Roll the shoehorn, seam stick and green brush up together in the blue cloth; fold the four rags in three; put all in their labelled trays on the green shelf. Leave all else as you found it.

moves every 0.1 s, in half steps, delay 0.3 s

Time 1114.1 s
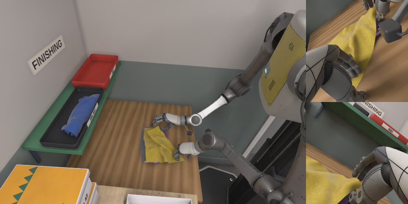C541 R517702427433574502427433513032t515526634i525575635m507575635r489575631e637644460 L554711384505600507599496484039t514477634i525421635m507421635r488421631e619644301

R498502499t500505499i500498500m500499500r500495500 Lm500496501
R498504496501500506500t500502500i500499500r500499500
R498502496t501503500i500497500m500497500r500497500
R500502497500500503500t500503500i500495500m500495500r500496500
R501502498500500503500t501504500r500495500 Lm499496502
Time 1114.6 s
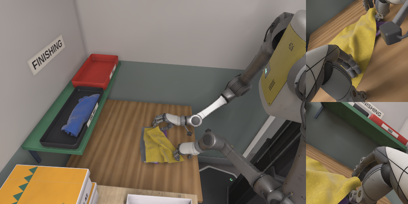C541 R517703426432573502428432513027t515530634i525573635m507573635r489572631e637644460 L554711384505600506599496484040t514477634i525421635m507421635r488421631e619644301

Rt501504500i500495500m500495500r500496500
R503502500i500495500m500495500r500496500
R504502498500500503500t501503500m500495500r500496500
R504502498t501503500i500496500m500495500r500496500
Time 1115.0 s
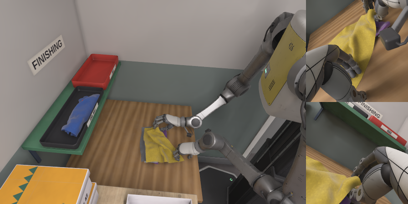C541 R517703426430571502430430513020t516532634i525569635m507569635r489568631e635644460 L554711384505600507599496484040t514477634i525421635m507421635r488421631e619644301

R504502498t501504500i500497500r500497500
R504502498i500496500m500496500r500496500
R507502498500500503500t501504500i500495500m500495500r500495500 Lm501496502
R507502498i500494500m500495500r500495500
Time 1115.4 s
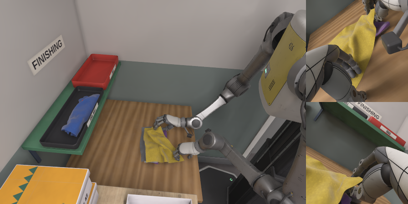C541 R517704426429570503431429513011t516536634i525563636m507563635r489563631e634644460 L554711384505600507599496484040t514477634i525421635m506421635r488421631e619644301

Rt501504500i500494500m500495500r500495500
R503500500t501504500i500494499m500495500r500495500 Lm500496501
Rt501505500i500494498m500494499r500495500
Rt500503499i499497499m500498499
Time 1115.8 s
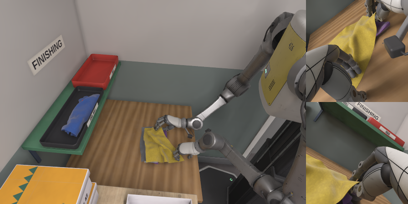C541 R518704426428569503432428513001t517541634i525558636m507558635r489558631e634644460 L554711384505600507599496484039t514477634i525421635m507421635r488421631e619644301

Rt501510497i498494498m499496498
Rt502515495i497491497m499495497
Rt502518494i497490496m499494497
Rt502518494
